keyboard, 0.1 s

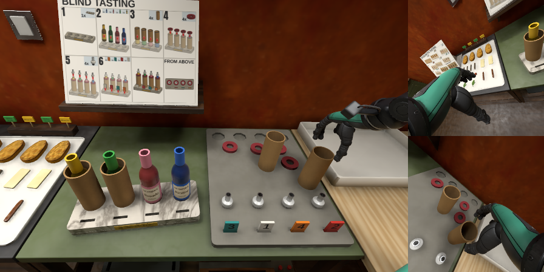R 360 357 425, -2 100 1, -11 -1 99, 74, tips 14 2 124, 24 91 126, 7 91 125, -10 40 66, -22 39 59. L -486 297 138, 0 100 0, 37 0 -93, 96, tips 15 12 123, 21 -106 124, 4 -106 125, -13 -107 122, -28 -104 102. Base. Head -22 33. Camera 539, 2 62 78, 100 -4 0

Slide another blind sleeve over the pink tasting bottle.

R> f5
